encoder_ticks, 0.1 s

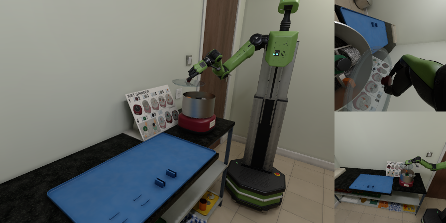R joints 27 36 97 -80 -19, 580 -495 345, 1 -71 -70, 100 0 2, 16, tips 15 25 124, 16 67 125, 7 45 63, -10 43 56. Torso joints 865. Base. Camera 1826 -1 569, -84 -44 -33, -47 88 3
2356,2461,3154,1137,1828,16,15,25,124,16,67,125,7,45,63,-10,43,56,865,0,0,2048

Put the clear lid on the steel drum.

2294,2420,3226,1151,1808,1,16,41,120,18,50,120,7,45,63,-10,44,56,865,0,0,2048
